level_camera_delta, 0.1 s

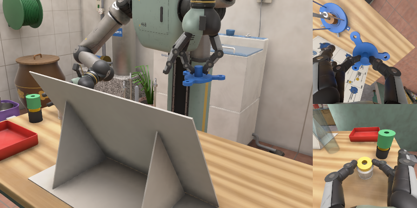R -324 386 1005, -44 35 -83, -88 -1 47, 34, tips 0 -27 144, 23 85 143, 0 24 146, -23 84 143. L 112 180 742, 1 100 1, 99 -1 -11, 15, tips 0 18 144, 23 -77 145, 0 -15 146, -23 -81 144. Camera 438, 1 35 94, 100 -2 0

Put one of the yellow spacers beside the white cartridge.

R501499500500500500502t500499500i500501500m500500500r500501500 L500500500500500500485t500482492i500500500m500530484r500500500
